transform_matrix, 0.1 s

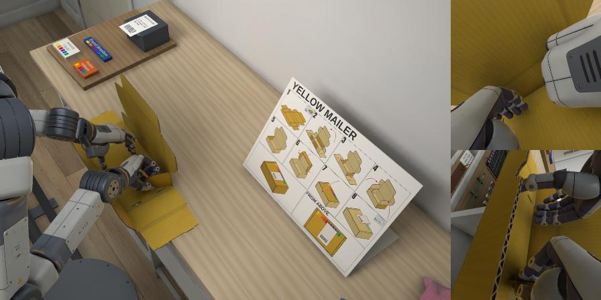R 351 -85 884, 56 -24 -80, 43 90 3, 0, tips 15 34 124, 21 46 124, 5 46 124, -12 46 121, -27 47 109. L 317 34 897, 0 -1 -100, -100 -4 0, 76, tips 15 -2 124, 21 -93 125, 4 -92 125, -12 -93 122, -28 -94 107. Base. Camera 72 -798 1907, 38 51 -77, 80 -60 0
right matrix: -0.714 0.426 0.556 0.351 0.354 0.904 -0.239 -0.085 -0.604 0.027 -0.796 0.884; gripper: 0.000; thumb: 0.015 0.034 0.124; index: 0.021 0.046 0.124; middle: 0.005 0.046 0.124; ring: -0.012 0.046 0.121; little: -0.027 0.047 0.109
left matrix: 0.037 -0.999 0.002 0.317 -0.999 -0.037 -0.008 0.034 0.008 -0.002 -1.000 0.897; gripper: 0.076; thumb: 0.015 -0.002 0.124; index: 0.021 -0.093 0.125; middle: 0.004 -0.092 0.125; ring: -0.012 -0.093 0.122; little: -0.028 -0.094 0.107
base: 0.000 0.000 0.000

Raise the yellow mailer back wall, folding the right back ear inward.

right matrix: -0.715 0.434 0.549 0.348 0.359 0.901 -0.243 -0.086 -0.600 0.023 -0.800 0.874; thumb: 0.026 0.073 0.102; index: 0.018 0.026 0.113; middle: 0.005 0.034 0.118; ring: -0.012 0.045 0.120
left matrix: 0.023 -0.999 0.029 0.314 -0.999 -0.024 -0.044 0.046 0.045 -0.028 -0.999 0.945; gripper: 0.077; thumb: 0.015 -0.001 0.124; middle: 0.004 -0.093 0.125; ring: -0.012 -0.094 0.122; little: -0.028 -0.095 0.107
